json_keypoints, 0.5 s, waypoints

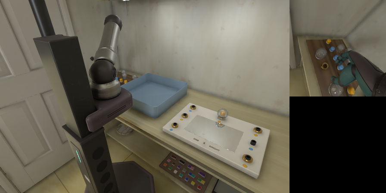R 452 531 112, -1 0 -100, 78 63 -1, 47, tips 15 16 124, 24 77 125, 7 78 126, -10 41 66, -21 39 60. Base. Camera -309 -584 606, 64 59 -49, 65 -76 -5
{"arm": {"points": [452.2, 531.1, 231.6, 425.6, 509.8, 111.8, 477.5, 551.4, 111.4], "thumb": [14.8, 16.0, 124.4], "index": [23.8, 77.4, 125.4], "middle": [6.6, 77.6, 125.5], "ring": [-9.7, 40.7, 65.7], "little": [-21.0, 39.4, 59.6]}, "base": [0.0, 0.0, 0.000]}

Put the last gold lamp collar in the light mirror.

{"arm": {"points": [457.1, 567.4, 174.2, 432.0, 545.4, 54.2, 482.6, 589.3, 54.2], "thumb": [14.9, 15.3, 124.4], "middle": [6.7, 77.4, 125.4], "ring": [-9.7, 40.7, 65.8], "little": [-20.7, 39.4, 59.5]}, "base": [0.0, 0.2, 0.000]}
